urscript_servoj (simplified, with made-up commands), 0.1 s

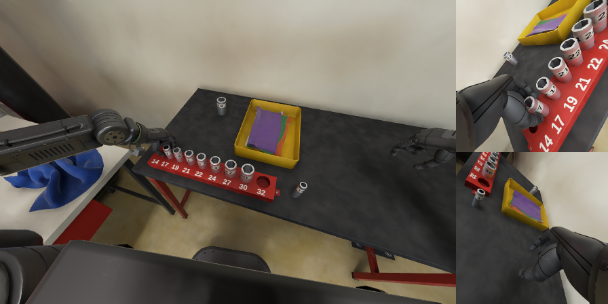R joints 90 98 -79 111 108 -65 -37, 418 -419 178, 10 -10 -99, 70 71 0, 25, tips 12 13 105, 13 66 105, 5 37 62, -8 34 56, -18 33 50. L joints 100 84 -111 127 72 -45 19, 438 278 68, -1 0 -100, -87 50 1, 28, tips 12 -19 104, 20 -60 105, 5 -60 105, -9 -34 53, -18 -33 47. Torso joints 589. Base. Head 8 52. Camera 126 10 502, 61 9 -79, 14 -99 0
right: servoj([1.5682, 1.7135, -1.3872, 1.9417, 1.8896, -1.1273, -0.6406])
right: rq_move(175)
right: set_thumb([0.012, 0.013, 0.105])
right: set_index([0.013, 0.066, 0.105])
right: set_middle([0.005, 0.037, 0.062])
right: set_ring([-0.008, 0.034, 0.056])
right: set_little([-0.018, 0.033, 0.050])
left: servoj([1.7441, 1.4610, -1.9452, 2.2108, 1.2641, -0.7808, 0.3333])
left: rq_move(166)
left: set_thumb([0.012, -0.019, 0.104])
left: set_index([0.020, -0.060, 0.105])
left: set_middle([0.005, -0.060, 0.105])
left: set_ring([-0.009, -0.034, 0.053])
left: set_little([-0.018, -0.033, 0.047])
set_torso([0.589])
set_base([0.000, 0.000, 0.0000])
set_head([0.1399, 0.9070])

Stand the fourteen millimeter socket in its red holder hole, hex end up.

right: rq_move(176)
right: set_thumb([0.012, 0.014, 0.105])
right: set_index([0.013, 0.065, 0.105])
right: set_ring([-0.008, 0.034, 0.055])
left: rq_move(163)
left: set_thumb([0.012, -0.018, 0.104])
left: set_index([0.020, -0.059, 0.105])
left: set_middle([0.006, -0.060, 0.105])
left: set_ring([-0.009, -0.034, 0.054])
left: set_little([-0.018, -0.033, 0.049])
set_base([0.000, 0.000, -0.0004])
set_head([0.1410, 0.9066])
